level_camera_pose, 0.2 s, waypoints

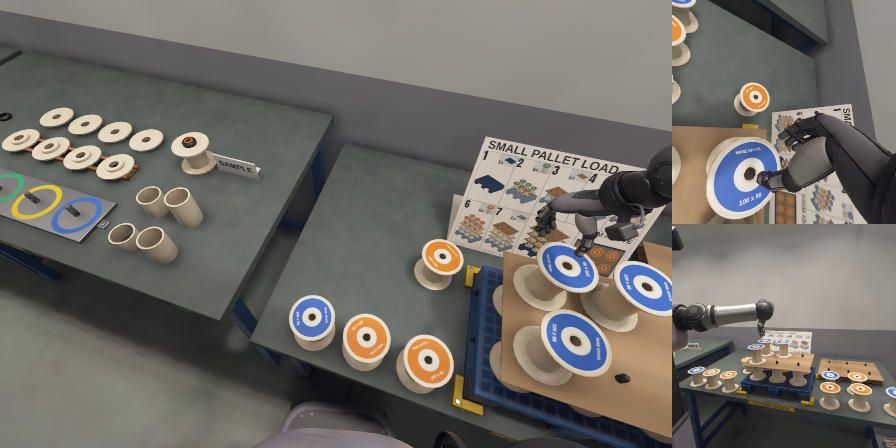R 390 454 280, 19 94 -28, -42 34 84, 51, tips 13 7 104, 17 70 105, 3 71 105, -11 71 102. Base. Camera 757, 0 82 57, 100 0 0
R598613320519594472458534584051t500500500i500500500m500500500r500500500 B500500500

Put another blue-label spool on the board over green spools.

R589607319519594472458534584051m500499499r500499500
